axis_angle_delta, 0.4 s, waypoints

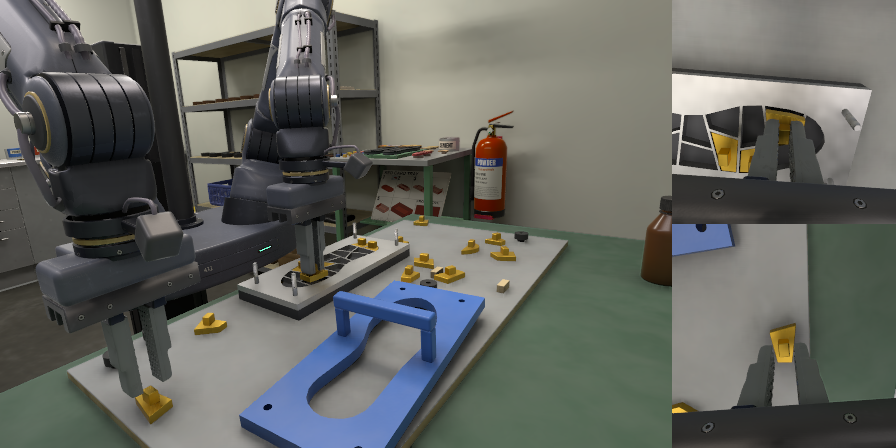R 479 -341 50, 0 0 -100, 2 -100 0, 17. L 438 -70 61, 0 0 -100, 0 -100 0, 9. Base. Camera 831 -477 266, -62 74 -25, 77 63 -6

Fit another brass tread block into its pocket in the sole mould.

right position: 0.0 0.1 -0.5
left position: 0.1 0.1 -0.1; gripper: 0.0
base: 0.0 0.0 0.0
